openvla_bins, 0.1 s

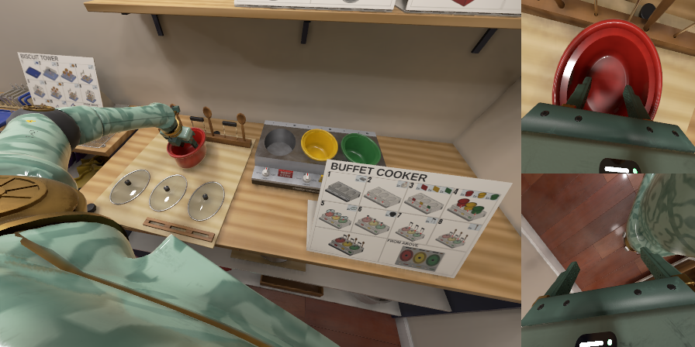R 303 733 564, -13 79 60, -87 -38 32, 110. L -309 -122 803, 9 32 94, 97 19 -16, 58. Base. Head 30 50. Camera 1461, 0 -64 -77

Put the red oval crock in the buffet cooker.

128 128 128 128 128 128 255 128 128 128 128 128 128 134 128 128 128 128 128
